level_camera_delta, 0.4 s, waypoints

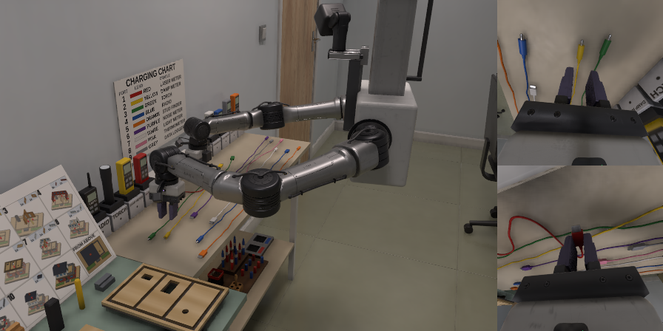R -184 710 1523, 0 100 0, 48 0 88, 15. L -246 697 1204, -3 100 -9, -96 0 28, 24. Base. Camera 768, 0 41 91, 100 0 0

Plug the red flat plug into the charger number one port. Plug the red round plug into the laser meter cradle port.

R503500527500506500485 L489500531500505500500 B500500523
